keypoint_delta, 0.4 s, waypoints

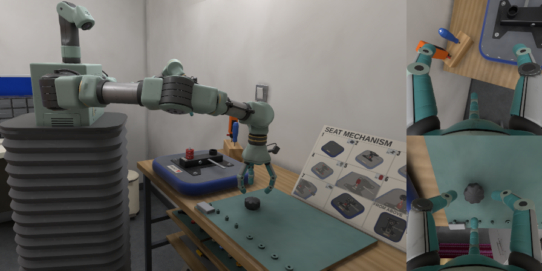R 180 390 896, 0 100 0, 5 0 -100, 72, tips 0 -44 147, 38 22 147, -38 22 147. L -16 213 1455, 54 81 -23, -37 -1 -93, 142, tips 0 82 147, 71 -41 147, -71 -41 147. Base. Camera 479, 1 24 97, 100 -3 0

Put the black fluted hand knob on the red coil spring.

R500550500t500500501i500500500m500500500 L500500500 B500500500
